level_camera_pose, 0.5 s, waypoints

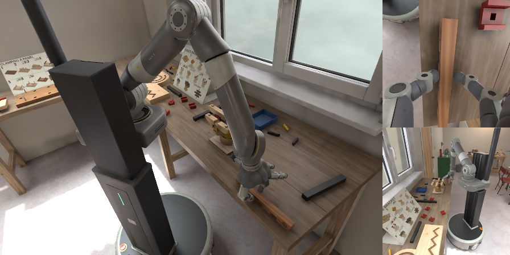R 164 717 541, 16 98 11, 82 -19 54, 26, tips 0 -25 176, 30 125 157, 0 24 178, -30 124 158. Base. Camera 754, -7 58 81, 99 11 0
R541679385516598511582481554026t500500500i500500500m500500500r500500500 B500500500

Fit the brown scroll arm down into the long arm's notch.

R541680385515598510582482554003t500522491i500494505m500468487r500494506
